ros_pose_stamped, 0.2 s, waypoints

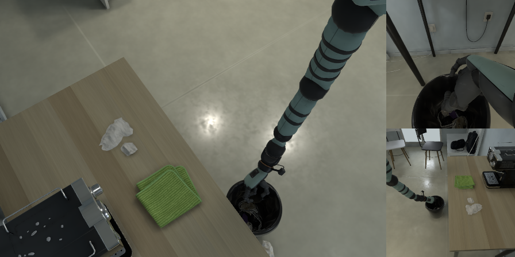R 169 252 357, -12 61 -78, 98 20 1, 24, tips 16 20 109, 23 73 110, 5 44 74, -11 40 66, -27 37 59. Base. Camera 476 604 1900, -5 -42 -91, -99 12 0
pose: {position: {x: 0.1685, y: 0.2516, z: 0.3567}, orientation: {x: -0.594, y: -0.733, z: -0.213, w: 0.254}}
gripper: {position: 0.0237}
thumb: {thumb_x: 0.0158, thumb_y: 0.0196, thumb_z: 0.1087}
index: {index_x: 0.0233, index_y: 0.0729, index_z: 0.1100}
middle: {middle_x: 0.0050, middle_y: 0.0438, middle_z: 0.0739}
ring: {ring_x: -0.0113, ring_y: 0.0397, ring_z: 0.0658}
little: {little_x: -0.0270, little_y: 0.0375, little_z: 0.0591}
base: {forward: 0.0000, left: 0.0000, turn_left: 0.000}

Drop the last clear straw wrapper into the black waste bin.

pose: {position: {x: 0.1708, y: 0.2527, z: 0.3800}, orientation: {x: -0.594, y: -0.736, z: -0.212, w: 0.247}}
gripper: {position: 0.0293}
thumb: {thumb_x: 0.0156, thumb_y: 0.0164, thumb_z: 0.1086}
index: {index_x: 0.0237, index_y: 0.0758, index_z: 0.1099}
middle: {middle_x: 0.0050, middle_y: 0.0438, middle_z: 0.0740}
ring: {ring_x: -0.0116, ring_y: 0.0396, ring_z: 0.0659}
little: {little_x: -0.0266, little_y: 0.0376, little_z: 0.0592}
base: {forward: 0.0001, left: 0.0000, turn_left: 0.000}
